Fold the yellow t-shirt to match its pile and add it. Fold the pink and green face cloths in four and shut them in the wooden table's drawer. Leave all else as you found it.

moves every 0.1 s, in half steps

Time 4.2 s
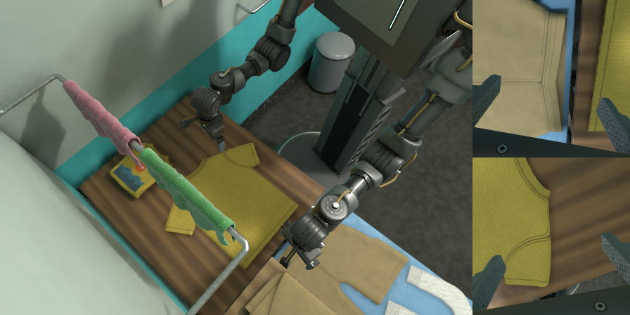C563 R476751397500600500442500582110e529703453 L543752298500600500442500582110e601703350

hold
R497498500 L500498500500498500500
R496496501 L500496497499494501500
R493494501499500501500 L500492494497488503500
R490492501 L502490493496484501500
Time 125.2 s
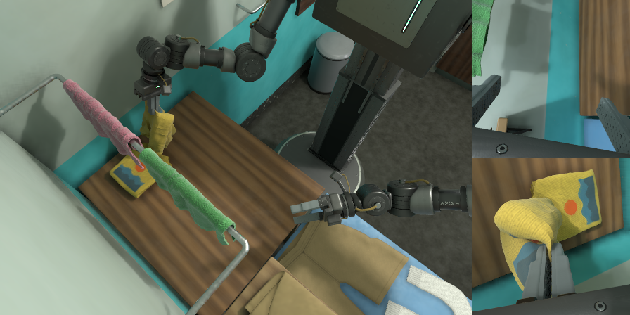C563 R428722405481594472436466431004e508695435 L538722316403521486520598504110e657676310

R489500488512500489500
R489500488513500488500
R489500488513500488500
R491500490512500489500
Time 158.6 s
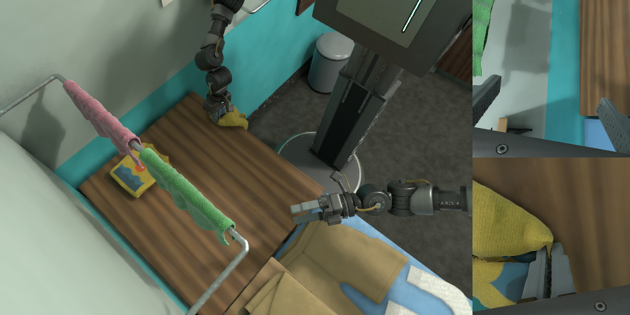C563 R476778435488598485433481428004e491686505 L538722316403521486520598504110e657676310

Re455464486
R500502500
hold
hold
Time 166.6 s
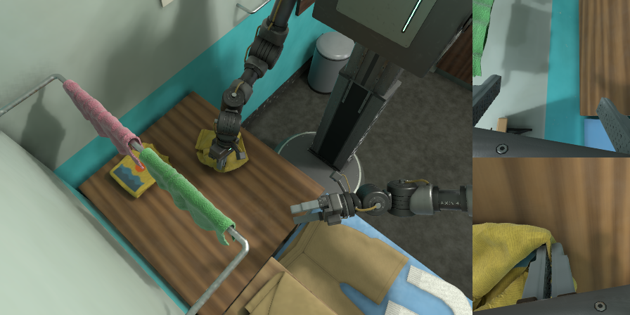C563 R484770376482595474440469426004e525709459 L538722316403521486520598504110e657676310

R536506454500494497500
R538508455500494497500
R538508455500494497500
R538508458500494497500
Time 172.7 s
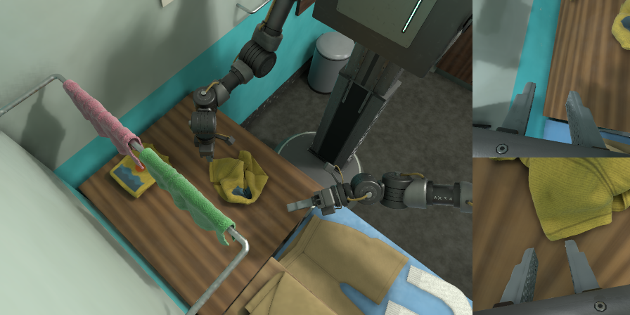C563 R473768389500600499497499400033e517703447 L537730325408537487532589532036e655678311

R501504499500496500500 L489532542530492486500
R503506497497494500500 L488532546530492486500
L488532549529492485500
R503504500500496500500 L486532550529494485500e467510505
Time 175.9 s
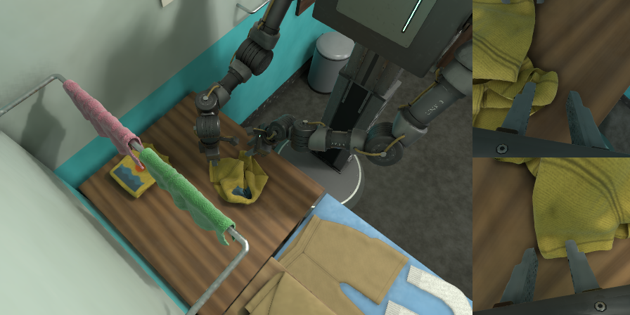C563 R477775387501600496514495401033e514703449 L508772397448585510519500598036e605701362

R500516503 L486518505
R499514501 L487518504
R500514500501500501500 L490520504
R500514500 L494522503
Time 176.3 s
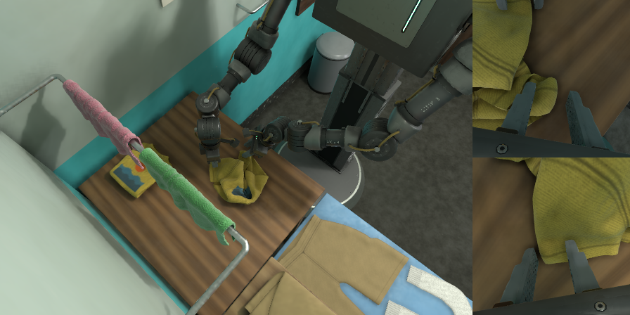C563 R476779387500600496514496401033e513703450 L506776397448585510519500598036e601700365

R500512500 L497518503
R500510500 L499514501
L499508501
hold
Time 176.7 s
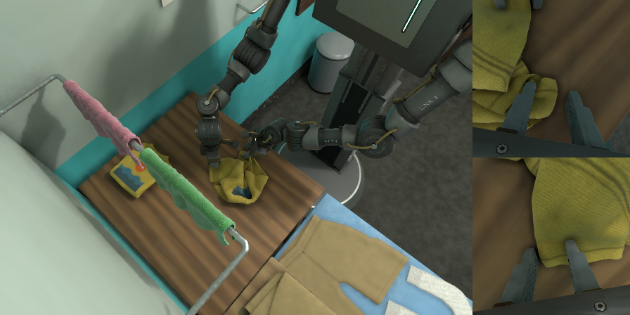C563 R476780387500600496514496401033e512702450 L505779398448585510519500598036e600700367

hold
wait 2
R500502500 L500502500
R500504500
R500506500 L499502501
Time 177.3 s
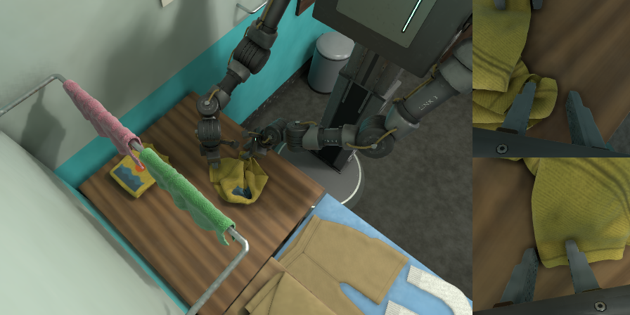C563 R476781387500600496514496401033e512702450 L505779398448585509519500598036e599700367

L497504500
R501504499 L497504500
R501504499 L499502501
R500506500 L499502501
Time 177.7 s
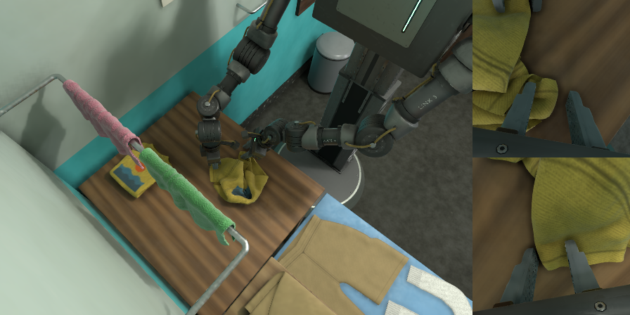C563 R476782387500600496514496401033e512702449 L505779398448585509519501598036e599700368

hold
L499502501501500499500
R500504500500500500500
hold
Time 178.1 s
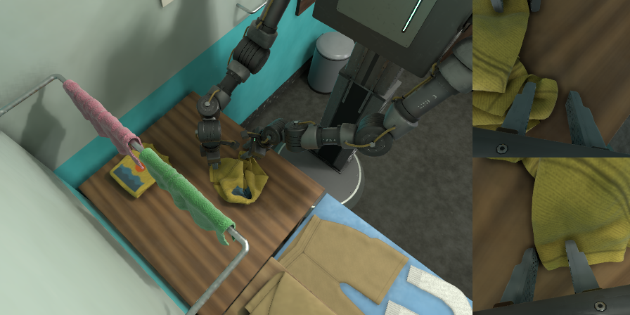C563 R476782387500600495515495401033e512702450 L504780398448585510519500598036e598699368

hold
hold
hold
R500504500500500500490
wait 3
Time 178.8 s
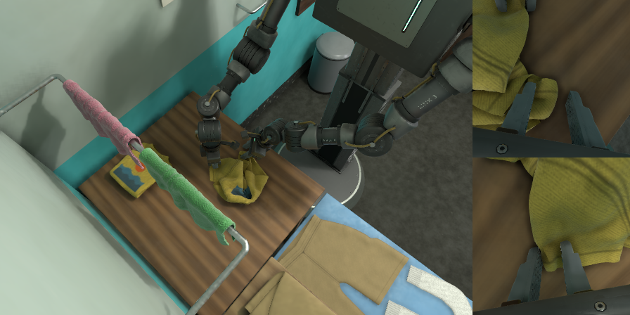C563 R476782387500600495515495401023e512702450 L505780398448585510519500598036e598699368

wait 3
R500504503503500500490
hold
hold
R500506503500500500500
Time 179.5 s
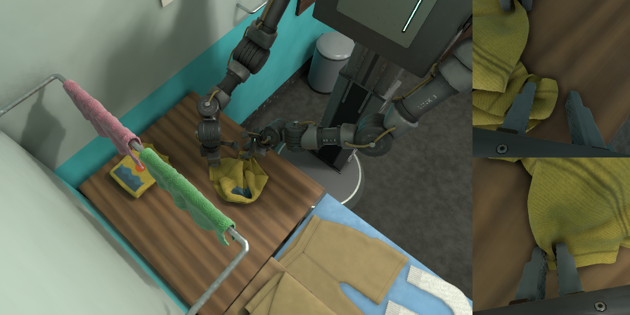C563 R476782387500600495515496401013e512702449 L505780398448585510519500598036e598699368

R500506503
hold
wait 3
R500504503501500499493
R500506503501500499493
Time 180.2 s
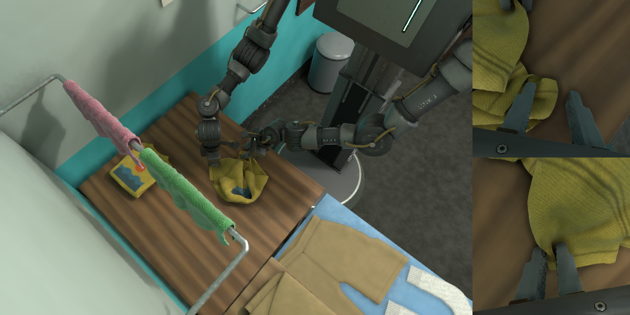C563 R476782387500600495515495401013e512702449 L505780398448585510519500598036e598699368

R500506503501500501493
hold
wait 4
R501504501
hold
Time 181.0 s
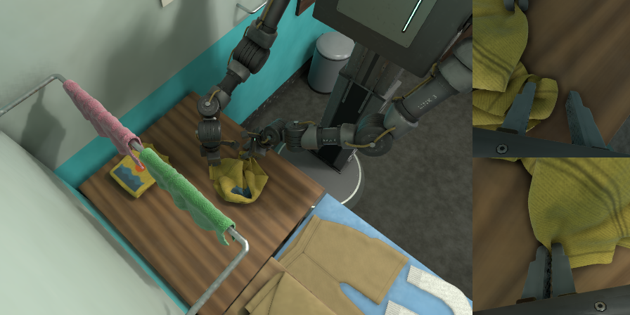C563 R476782387500600495515495401005e512702450 L505780398448585510519500598036e598699368

R500506503
hold
hold
hold
hold
hold
R501504501
hold
R500506503
hold
hold
hold
hold
hold
R501504501
hold
R500506503
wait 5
R501504501
hold
R500506503
hold
hold
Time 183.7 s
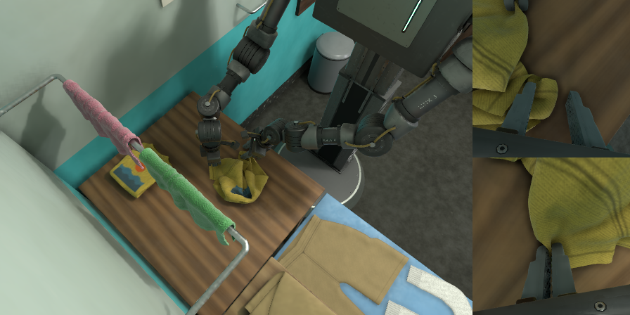C563 R476782387500600495515495401004e512702450 L505780398448585510519500598036e598699368

hold
hold
hold
R501504501
hold
R500506503
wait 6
R501504501
hold
hold
L500500500500500500464
L501500499
hold
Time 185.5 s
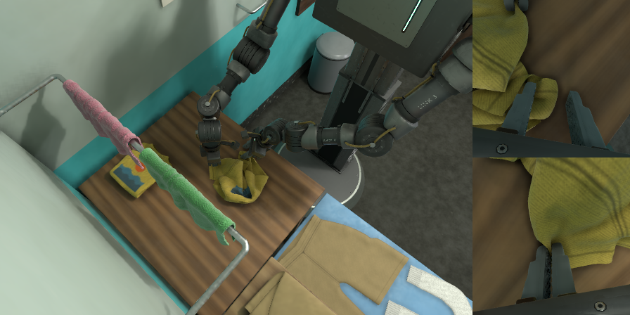C563 R476782387500600495515495401004e512702450 L505779398448585510519500598030e598700368

L500500500
hold
hold
hold
hold
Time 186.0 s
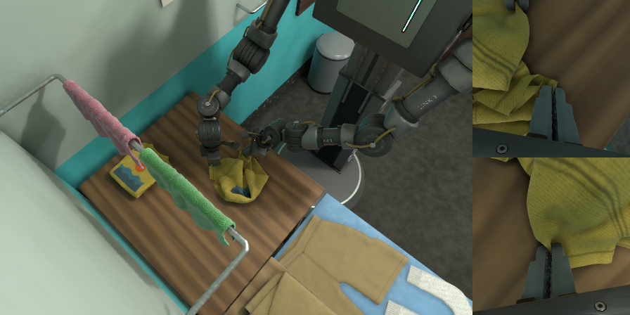C563 R476782387500600495515495401004e512702450 L505780398448585510519500598003e599700368

hold
R498484504497504503500 L502478496499500501500
R496464504494510505500 L505458493497502503500
R494454503492512510500 L508450488497502503500
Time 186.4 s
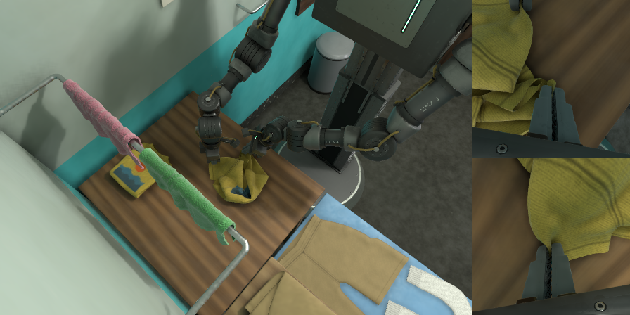C563 R475777387497600493511493401004e514703452 L505774397447584509519502598003e601700365

R496454501492510510500 L509452486497502503500
R496456504492510510500 L509456484497502503500
R494458503492510510500 L508460485494502503500
R493462501491512508500 L510462481491504502500
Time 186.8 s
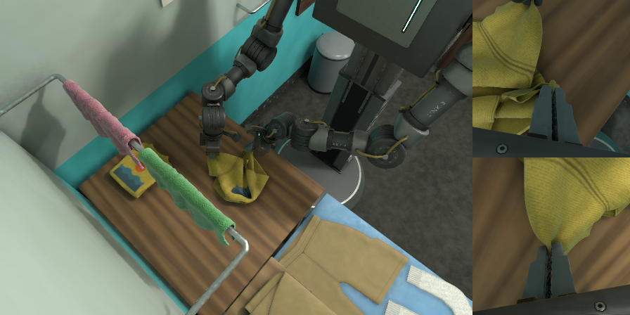C563 R474767388489599487504488401004e518706457 L507764394446584507521505598002e605701359

R493466501490514507500 L511464477488506505500
R492466500490514507500 L513466470487508506500
R492468500490514507500 L515468465486508505500
R492468500490516507500 L515468460486508505500
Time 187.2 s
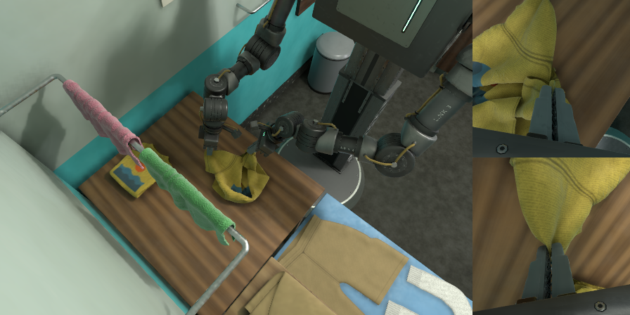C563 R473760388482597481494480402004e522708460 L510757387443582502526516595002e609700352

R490470498490516507500 L516470458486508505500e517486453
R490470498490516507500 L517470456484508506500
R489472499488514505500 L517472453486506505500
R489472499488514505500 L517472450487506506500
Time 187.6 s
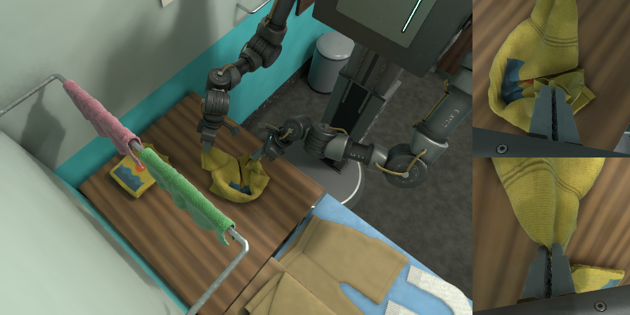C563 R470754388476594476484472405004e523709463 L514751377439579496530527592002e613697342

R490472498488514508500 L517472450487508506500
R492472500488516508500 L518474451486508505500
R490474501490514507500 L515476454486506505500
R494484500494508503500 L510484472490504504500
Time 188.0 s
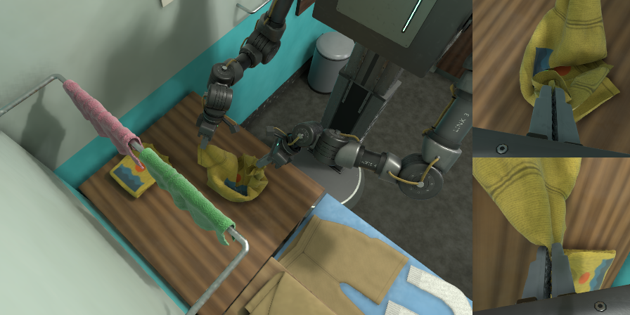C563 R468748388468591472476464410004e522709467 L517746367436576492533537587003e618694333

hold
L500500500500500500500
hold
hold
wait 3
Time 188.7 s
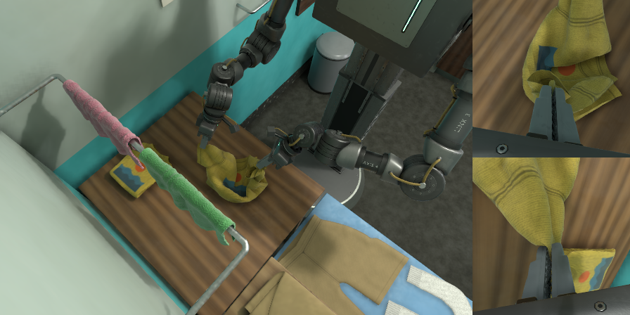C563 R468748388469591472476464410004e523709468 L517745367436576492533537587003e618693332

hold
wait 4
R496488501496506504500 L507488481494504503500
R492476500491512505500 L513478461487506504500
R492472500488514505500 L517474453484506503500
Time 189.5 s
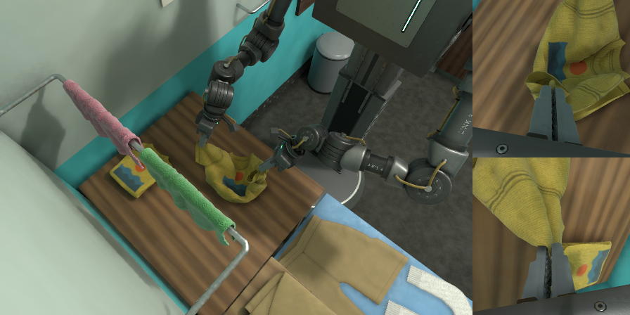C563 R467745387465589470472459413004e521709470 L519742362434575489535543583003e620691329

R494472500486512505500 L517474456484504501500e512474462
R493472501486510505500 L517474456484504501500
R490472501487510504500 L514474455482504500500
R490472501487510504500 L514476455482502500500
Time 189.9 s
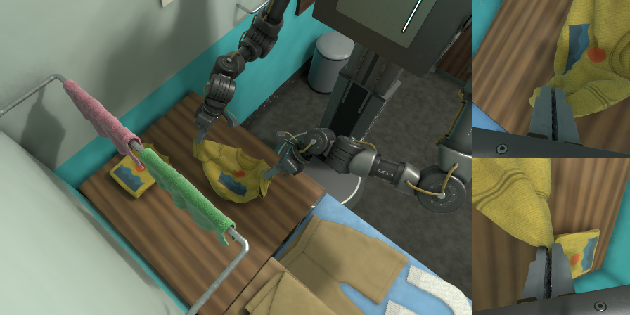C563 R465739388459584464467450420004e520709474 L522737352433572482537553576003e623686321

R492474500487512504500 L515476454483502499500
R494474500486510505500e487496525 L517476456484504501500
R493472501486510505500e487494525 L515474454483504499500
R493474501487510504500e483492526 L515476457483502499500
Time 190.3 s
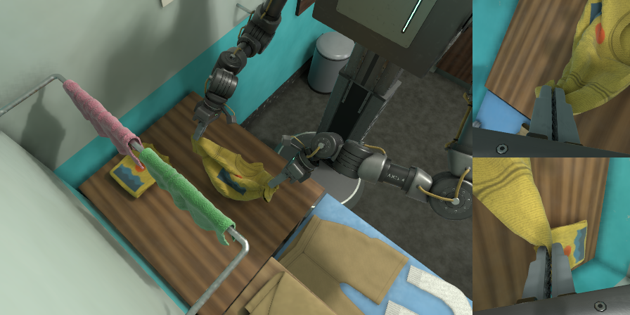C563 R464734388454579460462441428004e518708479 L525732342433570475539562568003e626681315

R490472501487510504500e476488527 L514476455482502500500
R493474501486510505500e473486527 L514480455482504500500
R493474501486510505500 L514478453483504499500
R493476501487510504500 L515478454484502501500
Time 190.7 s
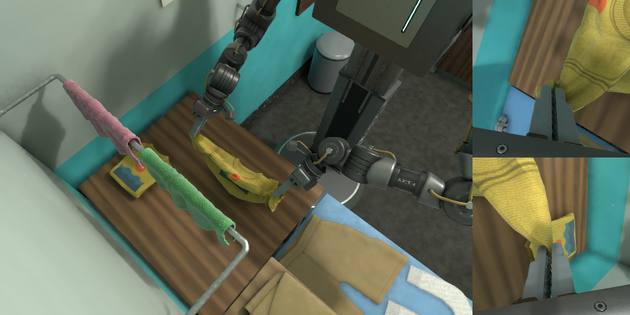C563 R462728388448573456459433437004e513705484 L528727333432566468540570559003e629675310

R494474500487510504500 L514478455484502501500
R494474500486510505500 L514478453482504500500
R494478503488510505500 L514480458483504499500
R496486504 L508486474
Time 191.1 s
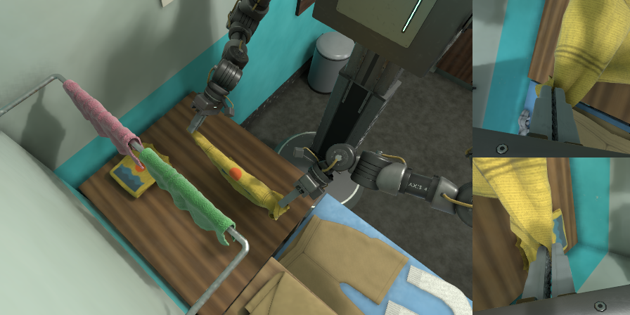C563 R461723388443568453457427447004e505701489 L531723324431562462541576550003e632669305

R499494501497502500500
hold
hold
hold
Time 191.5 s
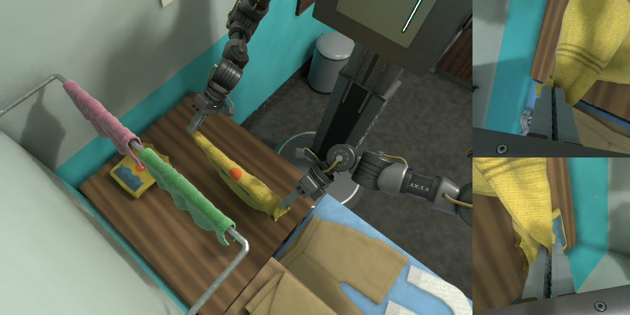C563 R461723388443567453457427447004e505701489 L531723323431562462541576550003e632668305

hold
hold
hold
hold
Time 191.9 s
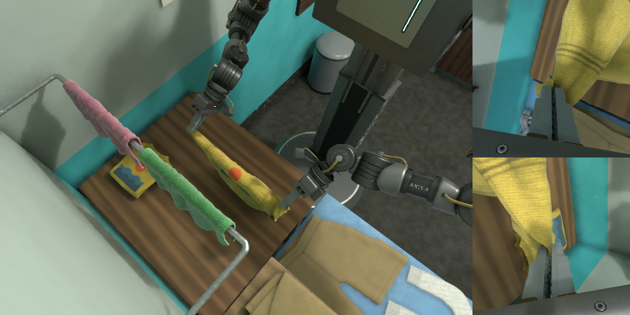C563 R461723388443567453457427447004e505701489 L531723323431562462541576550003e632668305

hold
hold
hold
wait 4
R493502493499502499500 L495504491499500499500
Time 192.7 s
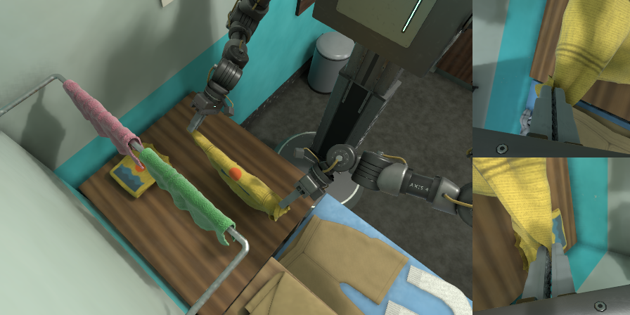C563 R461723388443567453457427447004e505701489 L531723323431562462541576550003e632668305

R488506484497502494500 L488508484497500497500
R483510475496502490500 L484510477497500494500
R480512472495502488500 L480512472498500491500e482496500
R477510472494502487500 L480512472498500491500
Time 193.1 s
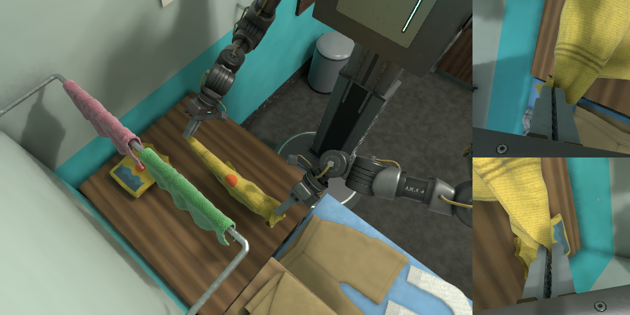C563 R457725383447570452451429450004e512705481 L527725318434564461545575548003e630668305

R479510473494500487500 L480512472498500491500
R481510476493500490500 L484512477
R485508481496502493500 L487508482497500494500
L493504490
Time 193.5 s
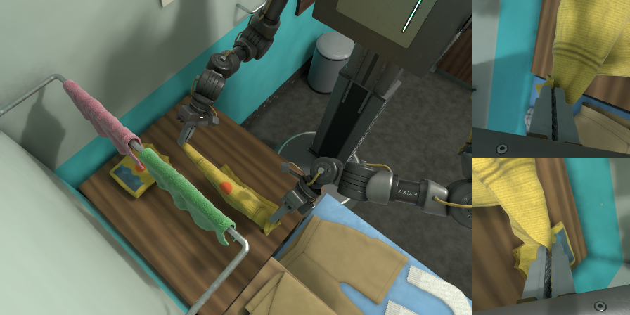C563 R453727378452572449445430453004e516707471 L523727314437567460548574547003e626668306

R497500497499500499500
hold
hold
hold
L500500500
